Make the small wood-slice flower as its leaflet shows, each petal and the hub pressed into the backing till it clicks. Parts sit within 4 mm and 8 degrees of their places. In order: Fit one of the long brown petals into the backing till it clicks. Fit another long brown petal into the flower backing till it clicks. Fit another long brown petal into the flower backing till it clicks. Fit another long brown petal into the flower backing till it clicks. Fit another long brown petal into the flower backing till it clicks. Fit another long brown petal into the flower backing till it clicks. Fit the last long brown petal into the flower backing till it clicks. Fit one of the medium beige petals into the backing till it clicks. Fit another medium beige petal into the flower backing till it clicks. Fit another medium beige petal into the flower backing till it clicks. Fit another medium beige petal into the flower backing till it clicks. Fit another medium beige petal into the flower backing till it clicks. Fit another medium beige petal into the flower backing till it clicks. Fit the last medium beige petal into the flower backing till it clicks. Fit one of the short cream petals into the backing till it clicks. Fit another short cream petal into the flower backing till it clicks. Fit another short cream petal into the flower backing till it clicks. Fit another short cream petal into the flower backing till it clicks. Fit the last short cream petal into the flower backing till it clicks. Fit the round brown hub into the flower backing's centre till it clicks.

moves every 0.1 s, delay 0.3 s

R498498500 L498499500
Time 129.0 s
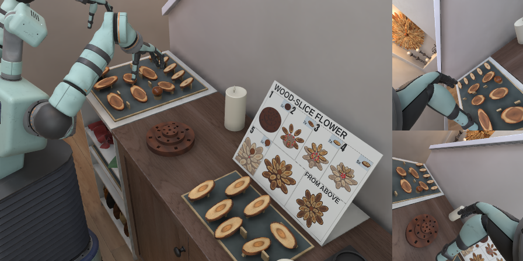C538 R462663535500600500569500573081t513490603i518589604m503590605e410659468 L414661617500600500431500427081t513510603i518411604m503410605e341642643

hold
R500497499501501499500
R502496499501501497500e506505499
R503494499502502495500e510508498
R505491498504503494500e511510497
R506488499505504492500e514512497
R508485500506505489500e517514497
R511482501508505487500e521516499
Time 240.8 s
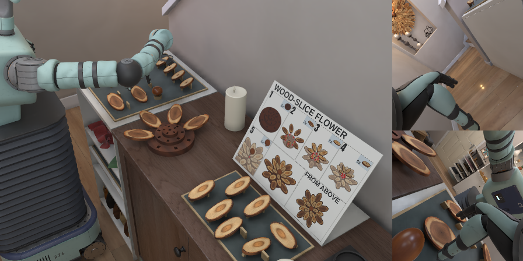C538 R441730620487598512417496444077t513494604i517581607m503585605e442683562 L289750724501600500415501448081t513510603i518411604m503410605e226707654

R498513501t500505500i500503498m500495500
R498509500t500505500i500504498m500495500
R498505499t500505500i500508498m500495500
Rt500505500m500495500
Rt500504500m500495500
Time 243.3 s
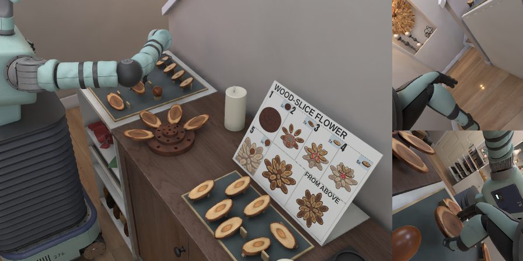C538 R440725619488599511417496445048t514513604i518574607m503572605e442678560 L289750724501600500415500448081t513510603i518411604m503410605e226707654

R522499451494503494500
R522500451494503494500e493490470
R522499451494503494500e492491472
R522499451494504494500
R522499451493504494500
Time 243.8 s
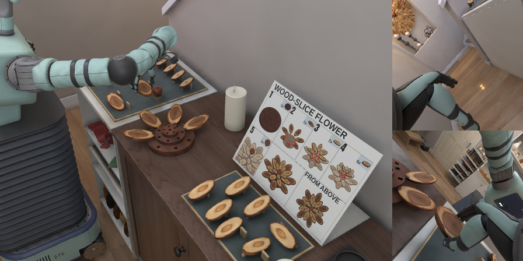C538 R452720595499600503413500451048t514513604i518574607m503572605e440669542 L289750723501600500415501448081t513510603i518411604m503410605e226707654

R522499451493503494500t499524494
R522499451493503494500
R522499451493504494500
R522499451493504494500
R522499451493503494500
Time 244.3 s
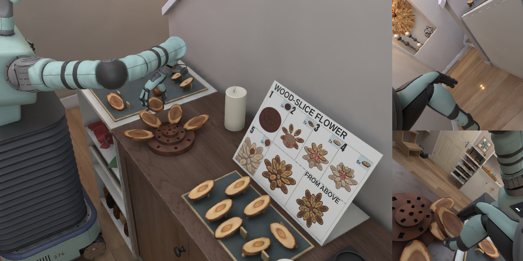C538 R465720568509599491410505457048t513513604i518574607m504572605e434663529 L289750723501600500415501448081t513510603i518411604m503410605e226707654

R522499451493503494500
R522500453493503494500
R519506459493503495500
R515513467494502496500
R508516481
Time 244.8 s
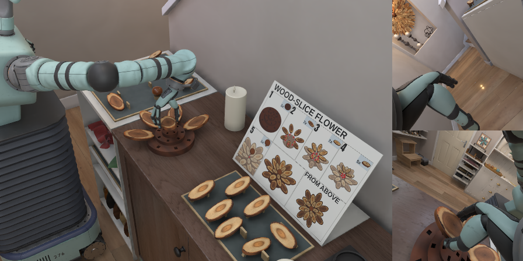C538 R478720541518596479408509463048t513512604i518573607m504572605e431662523 L289750723501600500415501448081t513510603i518411604m503410605e226707654

R502516494
R500509499499500499500
R499502500
R498499500500500499500
hold
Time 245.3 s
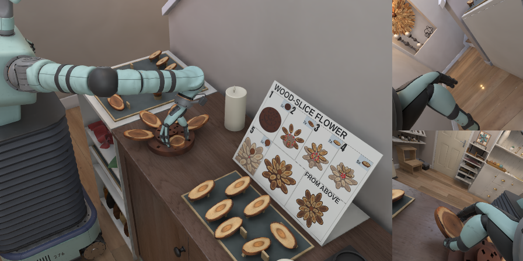C538 R483727529521594472407511465048t513512604i518573607m504572605e432666523 L289749723501600500415500448081t513510603i518411604m503410605e226707654

hold
hold
hold
hold
R499498500
hold
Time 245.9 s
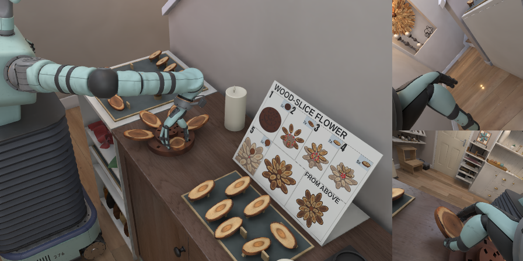C538 R483728529522593472407512465048t513512604i518573607m504572605e432666523 L289750723501600500415501448081t513510603i518411604m503410605e226707654

R499498501
hold
R499498500
hold
R499499499
R499505500501500500500
R498510500
R499509499501500499500
R499506500
R498502500
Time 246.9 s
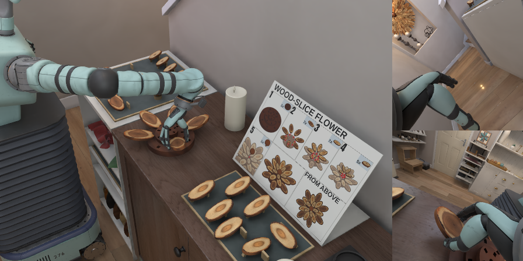C538 R483730529522594473407512465048t513512604i518573607m504572605e432667523 L289750723501600500415501448081t513510603i518411604m503410605e226707654

R498500500
R497499500
R495499501500498500500
R495499501500496500500
R496499501500496501500
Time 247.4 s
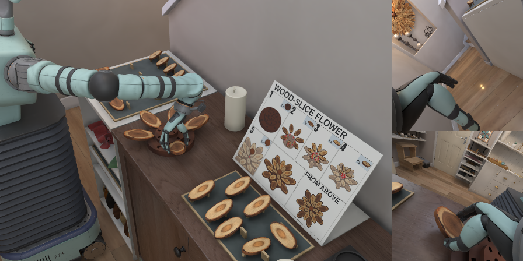C538 R483733529523594474407513465048t513512604i518573607m504572605e432668522 L289750723501600500415500448081t513510603i518411604m503410605e226707654

R499501501499499505500
R503503500498502510500t498526494i499493500m501486497
R505504499499503512500
R505504499500504512500
R504504498501503509500
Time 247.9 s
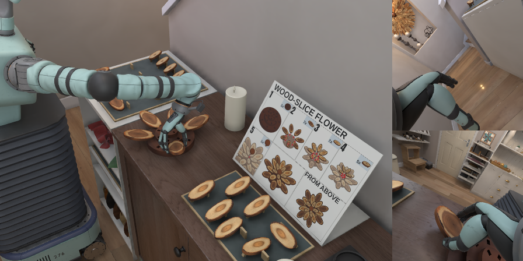C538 R482733530519595474408508462048t515512604i518573607m503570605e434669525 L289749723501600500415501448081t513510603i518411604m503410605e226707654

R502504499502501506500
hold
R499499500
R499498500500500500500
hold
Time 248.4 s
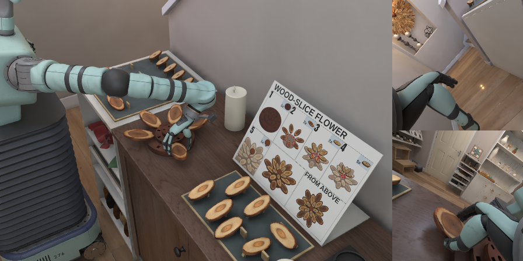C538 R484737529500597475406492466048t513512604i517573607m504572605e438674535 L289749723501600500415500448081t513510603i518411604m503410605e226707654

hold
Rt499519496i500494500m501488498
Rt500506499i500498500m500496500
Rt500499500i500501500m500501500
Rt500499500i500501500m500501500
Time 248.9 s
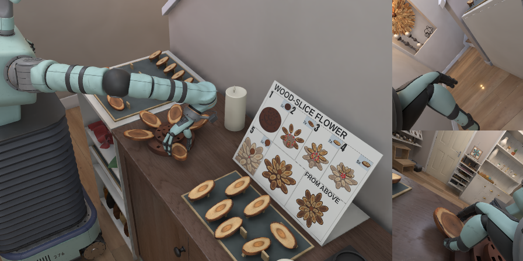C538 R484737529500597475406492466048t513512604i517573607m504572605e438674535 L289750723501600500415501448081t513510603i518411604m503410605e226707654

Rt500499500i500502500m500502500
Rt500498500i500502500m500502500
Rt500495500i500506500m500504500
Rt500491500i500508499
Rt500493500i500508498
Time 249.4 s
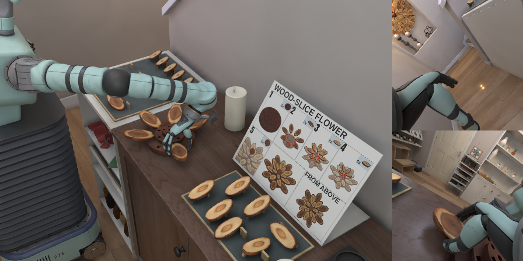C538 R484737529500597475406492466053t513509604i517576607m504574605e438674535 L289750723501600500415500448081t513510603i518411604m503410605e226707654

Ri500504499
hold
Ri500500499
R499498500i500499499
R499494500i500499499
R499490501501500499500i501501499
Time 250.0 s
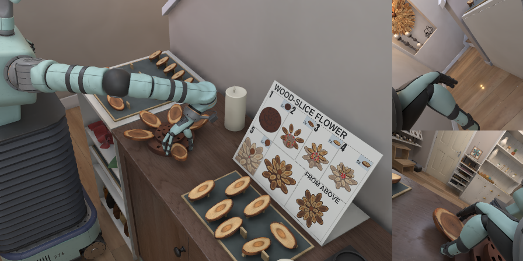C538 R484736529500597475406492466067t513501604i517583606m504577605e438674535 L289750723501600500415500448081t513510603i518411604m503410605e226707654

R501489506503500495500i501499498
R504489512506499491500i500501498
R507490516508499489500i500500498
R508493518508500489500i500499499
R505498514508500489500
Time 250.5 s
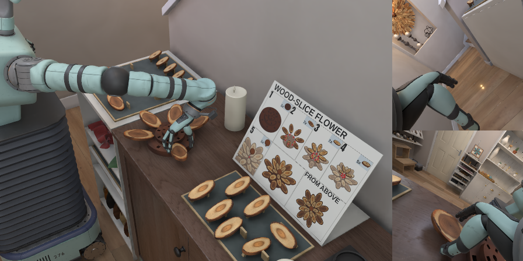C538 R485733531506597478406498466064t513501604i518578607m504577605e437671532 L289750723501600500415500448081t513510603i518411604m503410605e226707654

R502502509507499489500
R501504504504499493500
R500505501502500498500
R499507500
R500510500
